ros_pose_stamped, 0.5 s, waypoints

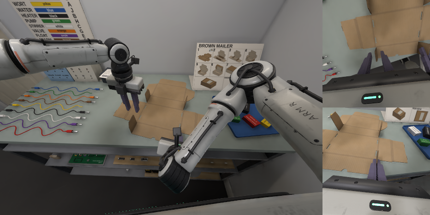R 390 -117 42, 71 -28 -64, -36 -93 0, 2. L 509 89 122, 0 0 -100, -36 -93 0, 34. Base. Head -6 48. Camera 148 -8 516, 66 -7 -74, -11 -99 0
right_pose: {position: {x: 0.3896, y: -0.1173, z: 0.0419}, orientation: {x: 0.890, y: -0.169, z: 0.415, w: 0.077}}
right_gripper: {position: 0.0023}
left_pose: {position: {x: 0.5088, y: 0.0891, z: 0.1223}, orientation: {x: 0.983, y: -0.183, z: -0.002, w: 0.000}}
left_gripper: {position: 0.0340}
base: {forward: 0.0000, left: 0.0000, turn_left: 0.000}
head: {pan: -0.105, tilt: 0.839}

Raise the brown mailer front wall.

right_pose: {position: {x: 0.3961, y: -0.1198, z: 0.0480}, orientation: {x: 0.924, y: -0.173, z: 0.336, w: 0.066}}
right_gripper: {position: 0.0000}
left_pose: {position: {x: 0.5088, y: 0.0892, z: 0.1224}, orientation: {x: 0.983, y: -0.183, z: -0.002, w: 0.000}}
